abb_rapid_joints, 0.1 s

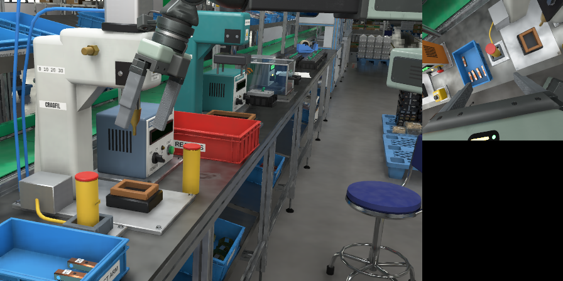R joints -81 207 0 -71 47, 173 800 248, 5 32 -95, 57 -79 -23, 110. Torso joints 862. Camera -647 1094 460, 85 -45 -27, -46 -89 4
MoveAbsJ [-81.3,206.7,0.0,-71.3,46.9], vmax, fine, tool0;
g_MoveTo 110.0;
Set_torso [862.4];

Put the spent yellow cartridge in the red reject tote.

MoveAbsJ [-80.4,230.3,-0.1,-70.8,37.0], vmax, fine, tool0;
